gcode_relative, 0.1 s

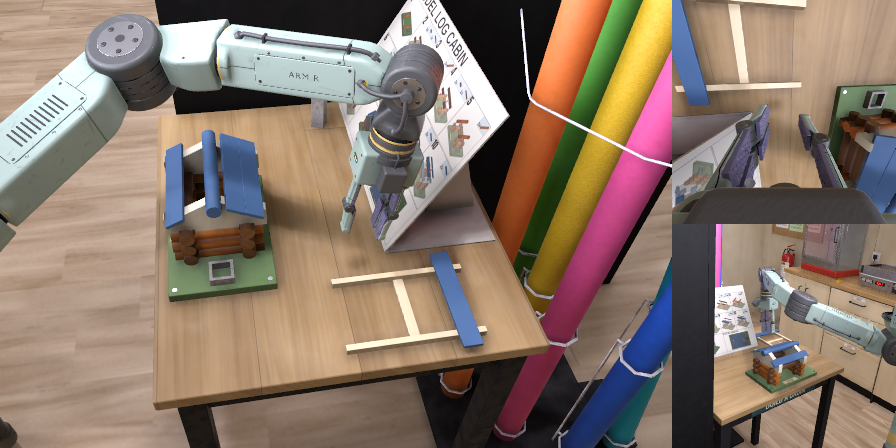R 782 50 107, -18 2 -98, -98 12 18, 38. Base. Camera 536 -541 773, 22 65 -73, 96 -29 3

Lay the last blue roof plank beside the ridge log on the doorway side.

G91 G1 X16.0 Y-14.8 Z-6.7 A-0.1 B-1.7 C0.0 S38.1
